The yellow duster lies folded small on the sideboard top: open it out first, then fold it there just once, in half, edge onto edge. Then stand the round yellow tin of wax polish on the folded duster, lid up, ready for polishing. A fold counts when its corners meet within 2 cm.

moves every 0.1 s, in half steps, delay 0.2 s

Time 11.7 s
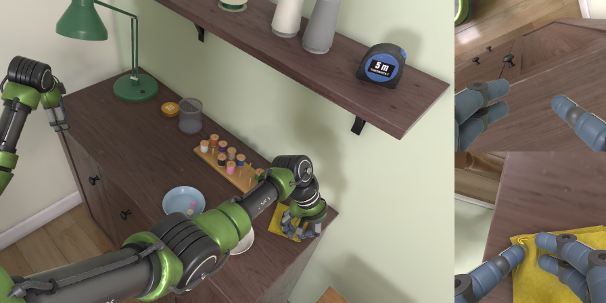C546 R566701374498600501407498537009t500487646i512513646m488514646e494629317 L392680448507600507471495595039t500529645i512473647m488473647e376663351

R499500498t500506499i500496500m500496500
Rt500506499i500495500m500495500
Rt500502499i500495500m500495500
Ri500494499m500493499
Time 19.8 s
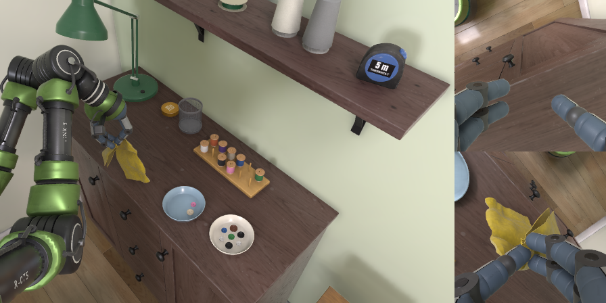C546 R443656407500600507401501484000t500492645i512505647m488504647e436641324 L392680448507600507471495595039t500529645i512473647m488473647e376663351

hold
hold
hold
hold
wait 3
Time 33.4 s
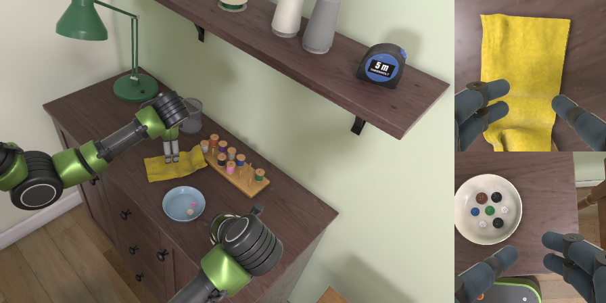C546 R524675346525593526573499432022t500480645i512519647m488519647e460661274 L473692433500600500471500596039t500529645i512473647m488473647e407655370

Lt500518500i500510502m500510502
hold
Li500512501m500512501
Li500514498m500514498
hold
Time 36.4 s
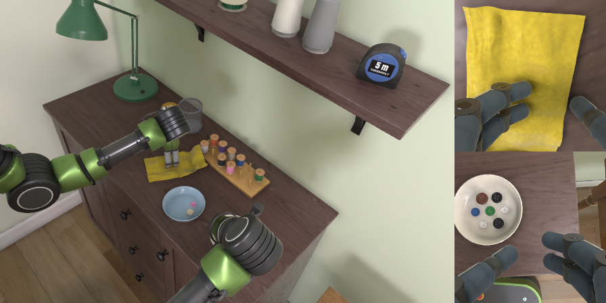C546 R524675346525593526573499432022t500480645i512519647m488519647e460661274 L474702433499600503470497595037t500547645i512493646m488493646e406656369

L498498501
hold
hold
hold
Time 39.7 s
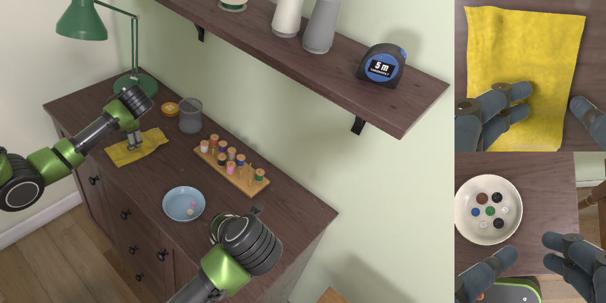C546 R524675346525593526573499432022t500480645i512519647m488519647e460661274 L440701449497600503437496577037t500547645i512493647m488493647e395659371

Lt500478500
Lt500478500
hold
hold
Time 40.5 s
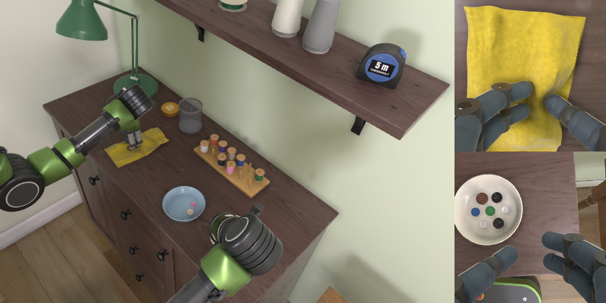C546 R524675346525593526573499432022t500480645i512519647m488519647e460661274 L440701449497600503437496577013t500523645i512493647m488493647e395659371

L499498498504500502500t500495500i500505500m500505500
L500498497508500504500
L500498497510500507500t500495500i500505500m500505500
L499498496510500507500t500495500i500504500m500504500
L499498496t500495500i500503500m500503500
Lt500495500
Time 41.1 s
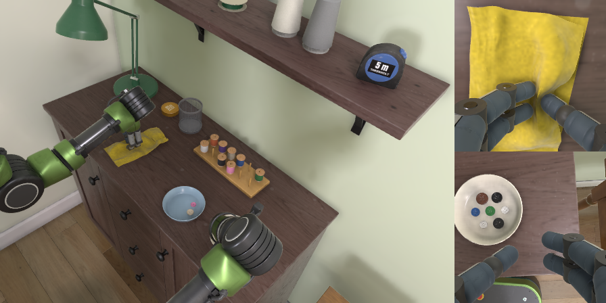C546 R524675346525593526573499432022t500480645i512519647m488519647e460661274 L440701449495600506437493577004t500518645i512497647m488497647e395659370

Lt500495500
Lt500495500
Lt500495500
Lt500494500
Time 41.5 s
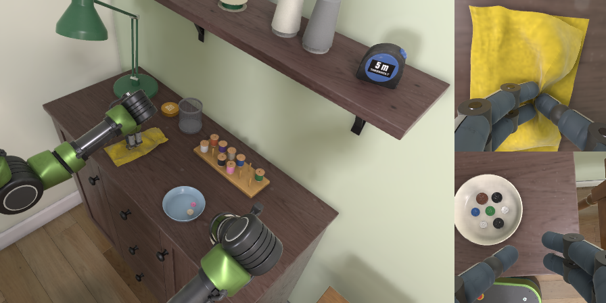C546 R524675346525593526573499432022t500480645i512519647m488519647e460661274 L440701449493599509437489577000t500513646i512499647m488499647e395659369

Lt500493499
Lt500496498i500503498m500503498
Lt500493496i500506497m500506497
Lt500490495i500509496m500509496
Lt500489495m500509496
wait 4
L500496497501500502500
L507480490505500504500
L514464482506500505500
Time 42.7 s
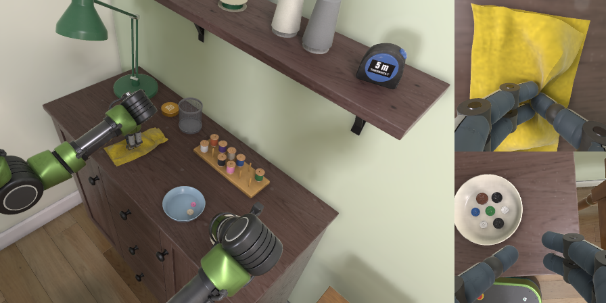C546 R524675346525593526573499432022t500480645i512519647m488519647e460661274 L440701449493599509437489577000t500509646i512499647m488498647e395659369

L513464483506500505500
hold
hold
L499498498
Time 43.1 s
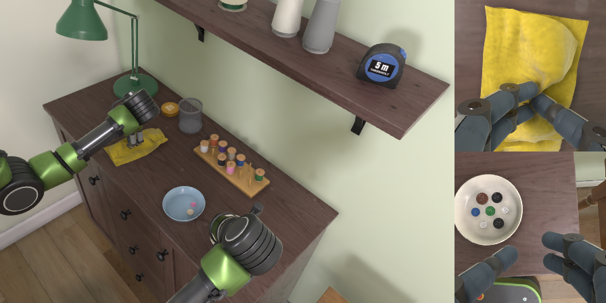C546 R524675346525593526573499432022t500480645i512519647m488519647e460661274 L442697447491599512437485577000t500509646i512499647m488498647e396659368

hold
L501496494
L513484481501500502500
L527472463505500504500
L543472447511500509500
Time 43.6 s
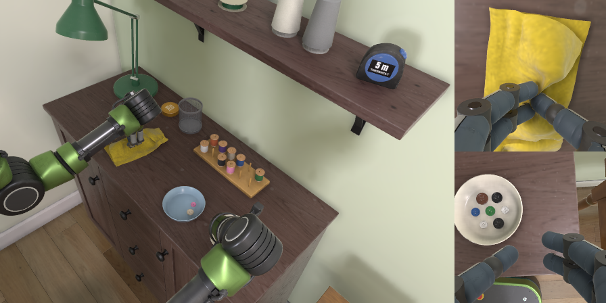C546 R524675346525593526573499432022t500480645i512519647m488519647e460661274 L442696446490599512438484576000t500509646i512499647m488498647e396659368

L550480436519500516500
L550490436526500523500
L547498442534500527500
L540506449536500529500
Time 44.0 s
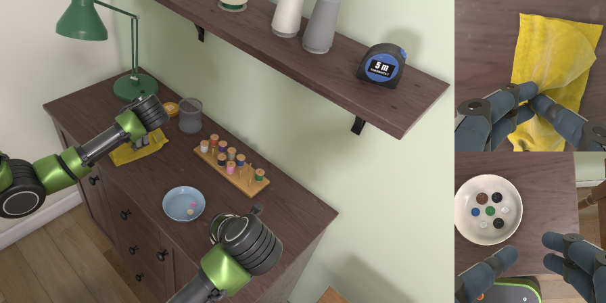C546 R524675346525593526573499432022t500480645i512519647m488519647e460661274 L448692439485597518438477575000t500509646i512499647m488498647e398659366

L538516453536500529500
L534524455533500528500
L534528455526500526500
L531528460520500520500
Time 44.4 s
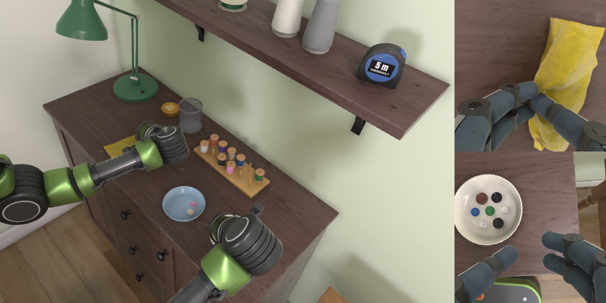C546 R524675346525593526573499432022t500480645i512519647m488519647e460661274 L455693430470588537444453568000t500509646i512499647m488498647e403658362

L525526467512502516500
L515518479507500510500
hold
hold
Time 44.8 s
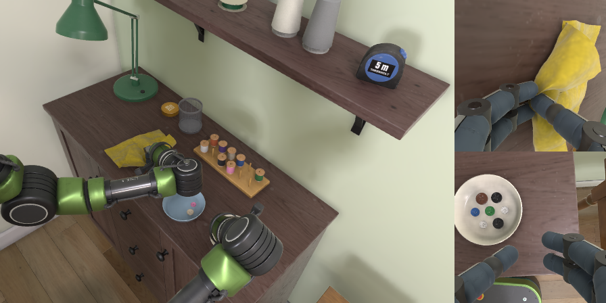C546 R524675346525593526573499432022t500480645i512519647m488519647e460661274 L461697423459577548452436560000t500509646i512499647m488498647e410656360

L499498498500500500500
hold
hold
hold
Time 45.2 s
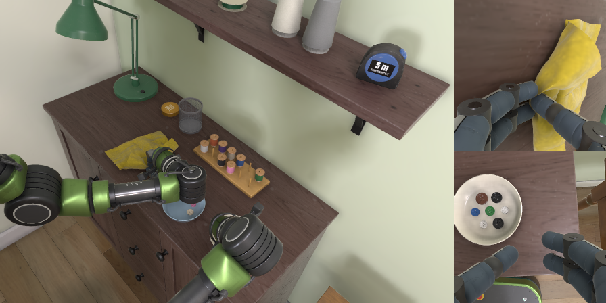C546 R524675346525593526573499432022t500480645i512519647m488519647e460661274 L462699422457576549453434560000t500509646i512499647m488498647e412655360

hold
hold
hold
hold
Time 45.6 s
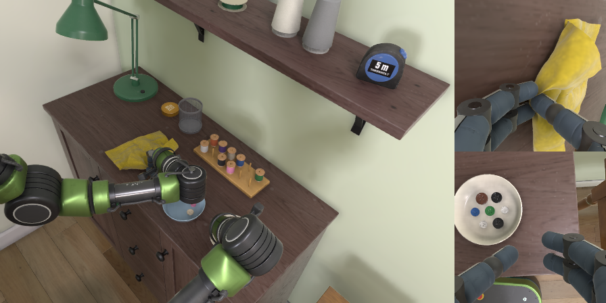C546 R524675346525593526573499432022t500480645i512519647m488519647e460661274 L462698422457575549454434560000t500509646i512499647m488498647e412655360

Lt500492496i500505497m500505497
L497496500t500502498i500493499m500494499
Lt500512500i500482500m500482500
L498494501t500515500i500480500m500480500
L500494500i500484500m500484500
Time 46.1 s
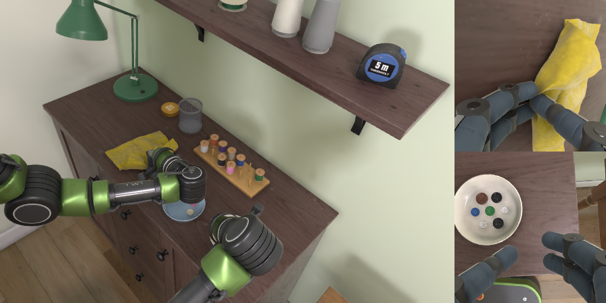C546 R524675346525593526573499432022t500480645i512519647m488519647e460661274 L462698422457575549454434560000t500509645i512497646m488497646e412655360

L500494497499500498500t500506500m500492500
L504494492493500493500
L508496484488500487500i500499500
L515498479480500480500
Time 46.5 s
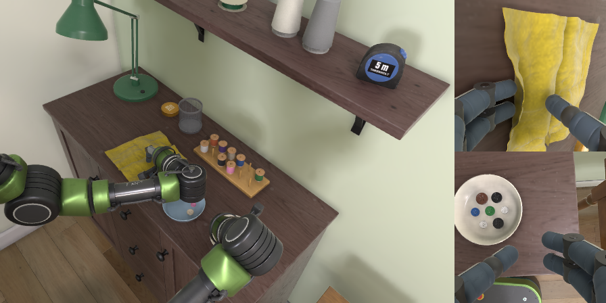C546 R524675346525593526573499432022t500480645i512519647m488519647e460661274 L462698422457576549453435560028t500524645i512478646m488478646e412655360

L517498475477500475500
L518496477473500473500
L513494481472500471500
L509490486472500471500
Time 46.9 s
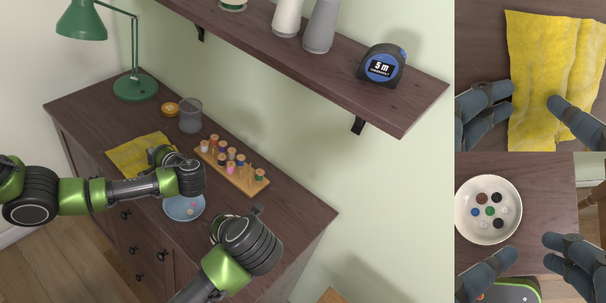C546 R524675346525593526573499432022t500480645i512519647m488519647e460661274 L464697419465584542448446566030t500524645i512477646m488477647e410656360

L506486488472500471500
L506482491474500474500
L503482493478500476500
L499482496482500481500
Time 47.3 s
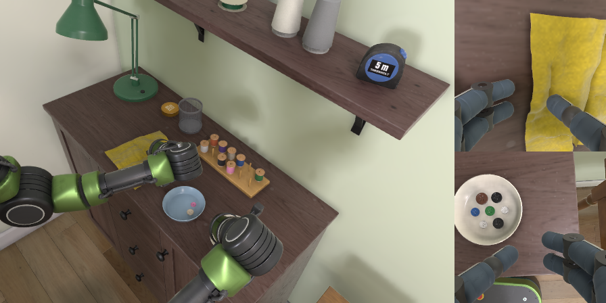C546 R524675346525593526573499432022t500480645i512519647m488519647e460661274 L467696416480594526440467573030t500524645i512477646m488477647e407657360

L499484498487500485500
L497488500491500491500
hold
hold
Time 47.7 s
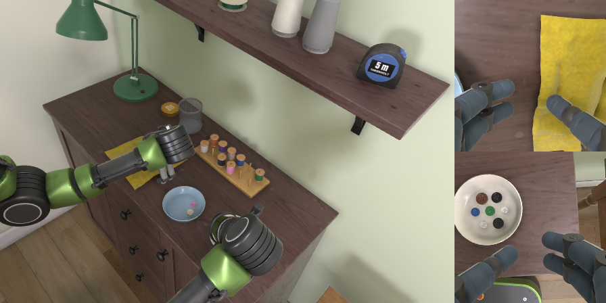C546 R524675346525593526573499432022t500480645i512519647m488519647e460661274 L468694415492599515437484576030t500524645i512477646m488477647e405658361

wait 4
L497500500
hold
hold
L504500526496500498500t500509500i500491500m500491500
L508498556492502496500
L513498587489502495500
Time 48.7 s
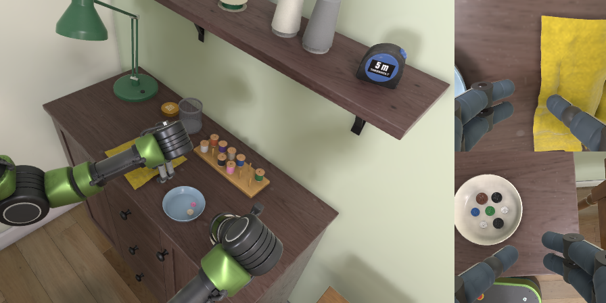C546 R524675346525593526573499432022t500480645i512519647m488519647e460661274 L468693415494599513437486576030t500524645i512477646m488477647e404658362

L512498602488502494500
L509500612488500494500
L504502611487500492500
L492512597490500493500
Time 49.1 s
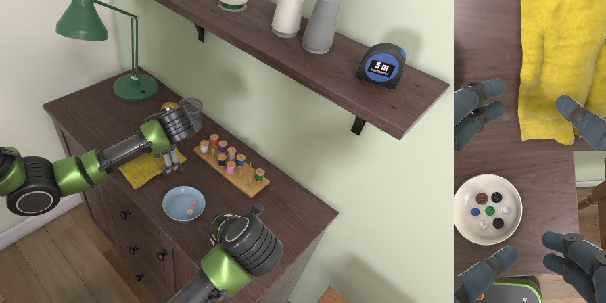C546 R524675346525593526573499432022t500480645i512519647m488519647e460661274 L469693424495600508437490577047t500533645i512469646m488469647e409655368

L481524576493502493500
L480534547496500495500
L485536523498500497500
L490528510
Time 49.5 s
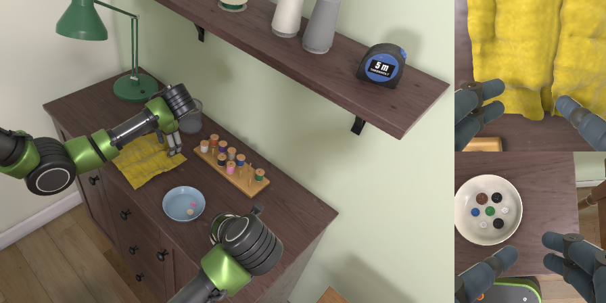C546 R524675346525593526573499432022t500480645i512519647m488519647e460661274 L470696444499600500437500578048t500533645i512468646m488468647e413651378

L495522504
hold
hold
hold
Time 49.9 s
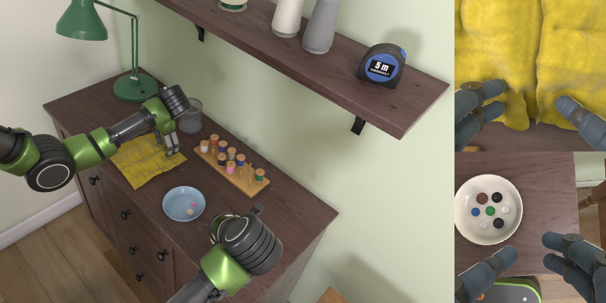C546 R524675346525593526573499432022t500480645i512519647m488519647e460661274 L468701447501600499437501578048t500533645i512468646m488468647e412651379

Lt500505500i500496500m500495500
Lt500515500i500487500m500487500
Lt500521500i500485500m500484500
Lt500520500i500488500m500487500
L497500500t500514499m500491499
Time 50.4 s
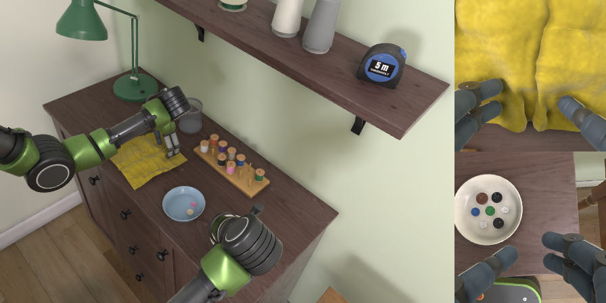C546 R524675346525593526573499432022t500480645i512519647m488519647e460661274 L468702447501600499437501578057t500538645i512464647m488464647e412651379

Lm500493499
Lt500502500i500501500m500499500
Lt500493501i500504500m500505500
Lt500488501i500507500m500510500
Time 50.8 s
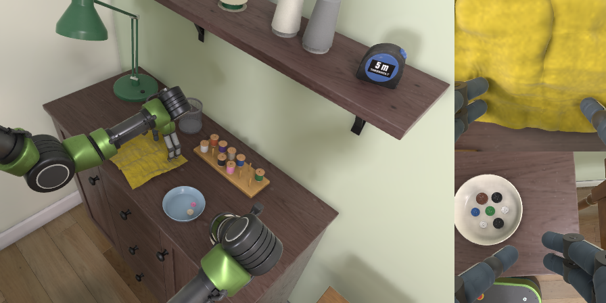C546 R524675346525593526573499432022t500480645i512519647m488519647e460661274 L468702447501600499437501578089t500557645i512453646m488451646e411651379

Lt500487501i500507500m500509500
Lt500490500i500507500m500508500
Lt500493500i500505500
Li500504500m500505500
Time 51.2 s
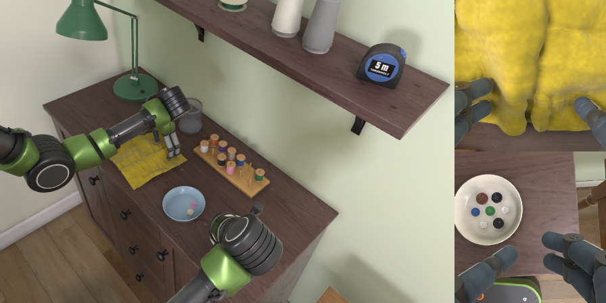C546 R524675346525593526573499432022t500480645i512519647m488519647e460661274 L468702448501600499437501578073t500549646i512458646m488458646e411651379

Lt500497500i500504500
L499498498m500503500
L499482498500500500500
L499466498501500502500
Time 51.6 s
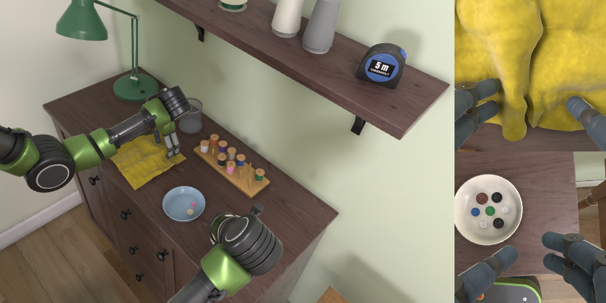C546 R524675346525593526573499432022t500480645i512519647m488519647e460661274 L468702448501600499437501578062t500543646i512464646m488464646e412651379

L499464498t500499500i500501500m500501500
Lt500501500i500494500m500494500
Lt500508500i500487500m500487500
hold
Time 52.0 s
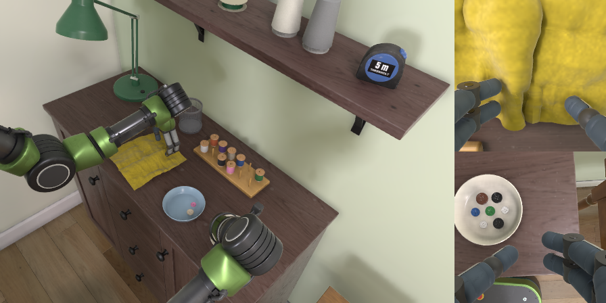C546 R524675346525593526573499432022t500480645i512519647m488519647e460661274 L468698447500600500437500578059t500541646i512465647m488465646e412651379

Li500492500m500492500
Lt500502500
L498498497t500496500i500505500m500505500
L492494481t500488500i500512500m500512500
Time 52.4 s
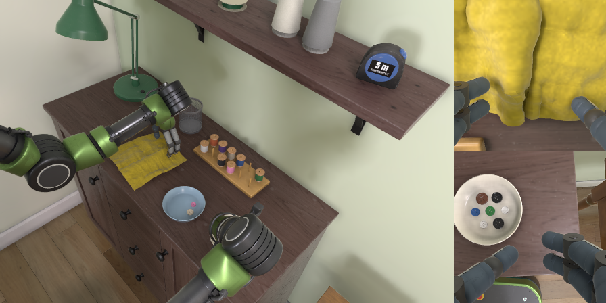C546 R524675346525593526573499432022t500480645i512519647m488519647e460661274 L468697447500600500437500578078t500549646i512454647m488453646e412651379

L486488463t500488500i500512500m500512500
L483484446t500488500i500512500m500512500
L483484436t500488500i500512500m500512500
L486488429t500488500i500512500m500512500
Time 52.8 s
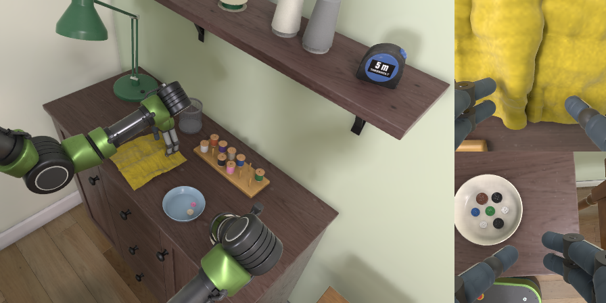C546 R524675346525593526573499432022t500480645i512519647m488519647e460661274 L467696445500600500437500578061t500540646i512462647m488462646e411652378

L493492426t500497499i500503499m500502499
L500494431501500502500t500493498i500505499m500505499
L505498435502500503500t500499500i500501500m500501500
L508500443505500504500t500495500i500504500m500503500
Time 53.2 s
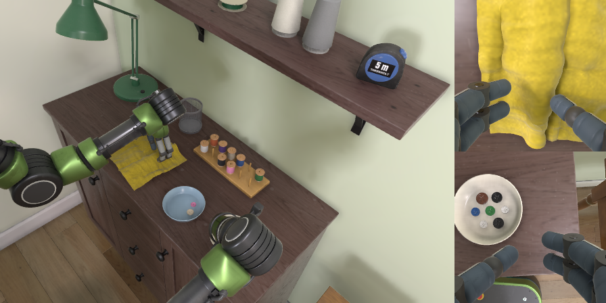C546 R524675346525593526573499432022t500480645i512519647m488519647e460661274 L464694434500600500437500578036t500527646i512474647m488474646e406655371

L511502450505500504500t500494499i500505499m500504499
L511500460t500499500i500501500m500500501
L509502469502500503500t500498500i500502500m500503500
L505500479t500503501i500499501m500500501
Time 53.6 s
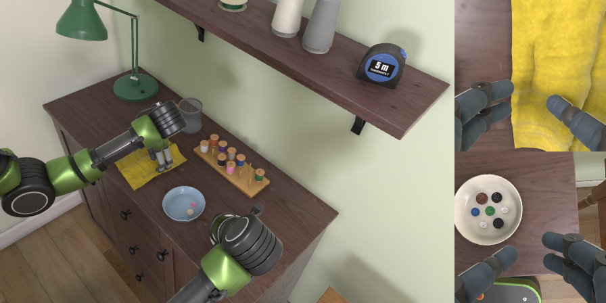C546 R524675346525593526573499432022t500480645i512519647m488519647e460661274 L466694424498600503437497578029t500523645i512477646m488476646e404657366

L502500489t500502501
hold
hold
L497512502499504498500
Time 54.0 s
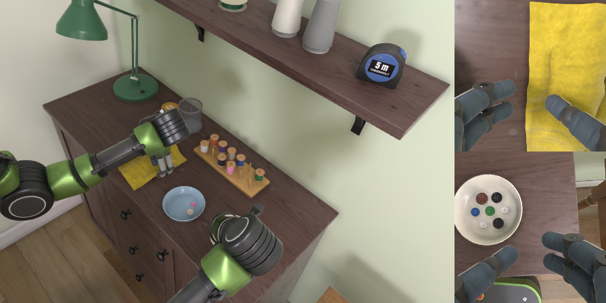C546 R524675346525593526573499432022t500480645i512519647m488519647e460661274 L467694419497600504437495578029t500523645i512478647m488477647e405657365

L494526505495506496500
L491534504494506495500
L492532506
L495524504498502497500
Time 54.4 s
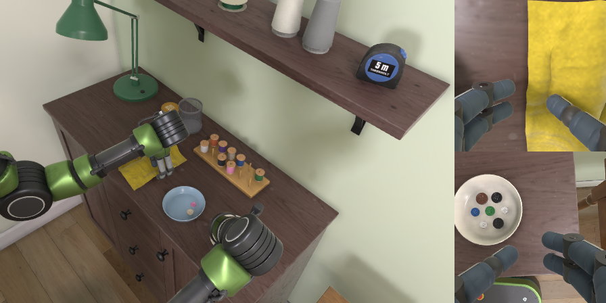C546 R524675346525593526573499432022t500480645i512519647m488519647e460661274 L467696420497600503439496579030t500524646i512477647m488477647e404657365

L497518502498500497500
L497510500
hold
hold
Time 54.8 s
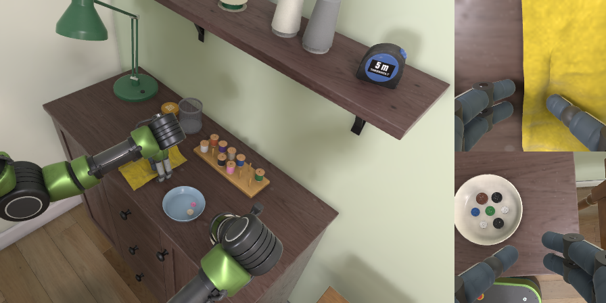C546 R524675346525593526573499432022t500480645i512519647m488519647e460661274 L466701420500600500440500580030t500524646i512477647m488477647e402658364

L497500502t500496500i500504500m500504500
L495500504t500495500i500505500m500505500
L495500506t500495500i500505500m500505500
L494500505t500495500i500505500m500505500
L492500506t500495500i500505500m500505500
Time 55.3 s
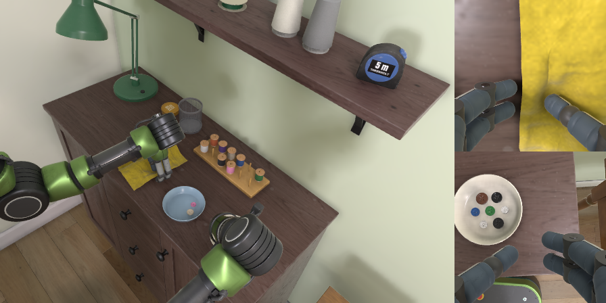C546 R524675346525593526573499432022t500480645i512519647m488519647e460661274 L466702421500600500440500580024t500521646i512480647m488479647e402658365

L492500506t500495500i500505500m500505500
L493500507t500495500i500505500m500505500
L495500506t500495500i500506500m500505500
L494500505t500495500i500506500m500505500
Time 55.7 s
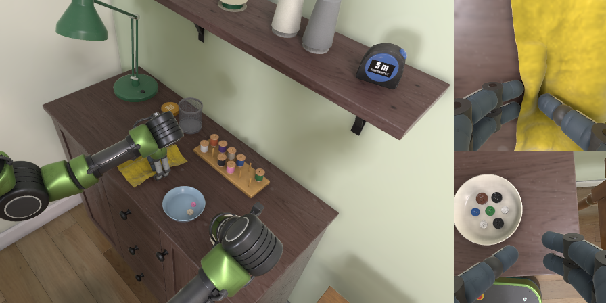C546 R524675346525593526573499432022t500480645i512519647m488519647e460661274 L465702422500600500440500580013t500515645i512486647m488485647e401658365

L494500505t500496500i500506500m500505500
Lt500496500i500506500m500506500
Lt500496501i500506500m500506500
Lt500496500i500506499m500506499
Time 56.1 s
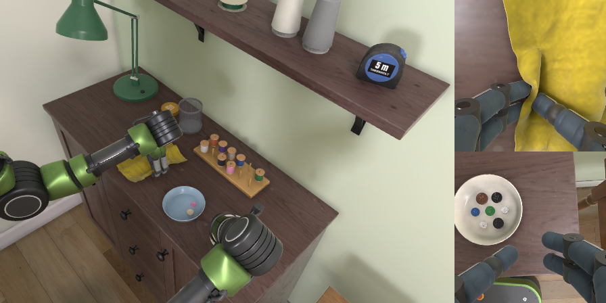C546 R524675346525593526573499432022t500480645i512519647m488519647e460661274 L464702423500600500440500580000t500509645i512492647m488491647e401658365

Lt500494500i500506499m500506499
Lt500496498i500505498m500504498
Lt500492496i500508496m500507497
Lt500489494i500511495m500510495
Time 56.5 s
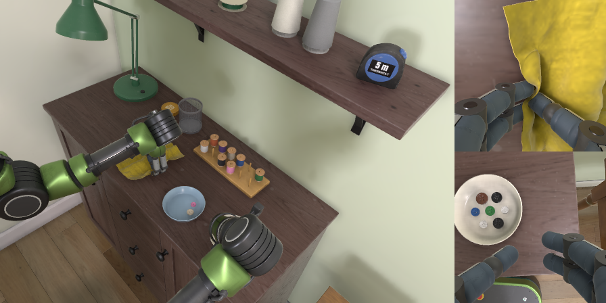C546 R524675346525593526573499432022t500480645i512519647m488519647e460661274 L464701423500600500440500580000t500507646i512495648m488495647e401658365

L498498501t500488495m500510496
L492482506502500503500
L488466511506500505500
L490466510
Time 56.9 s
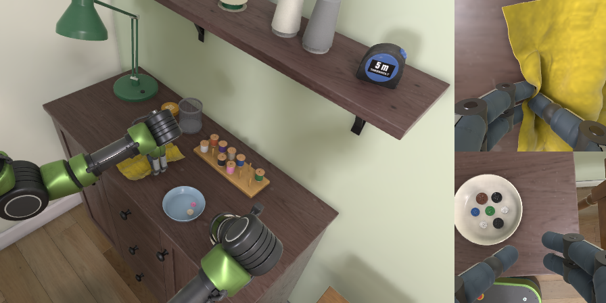C546 R524675346525593526573499432022t500480645i512519647m488519647e460661274 L464701424500600500440500580000t500507646i512495648m488495647e401658365

hold
hold
hold
hold
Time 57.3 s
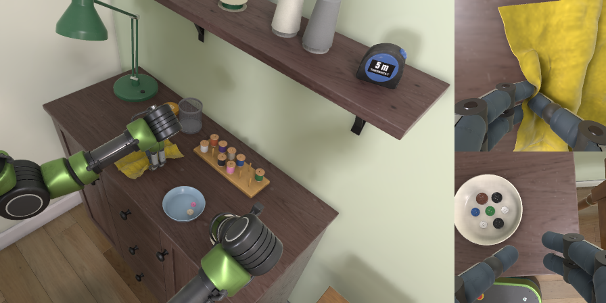C546 R524675346525593526573499432022t500480645i512519647m488519647e460661274 L462697425498600503440497580000t500507646i512495648m488495648e401658365

hold
hold
hold
hold
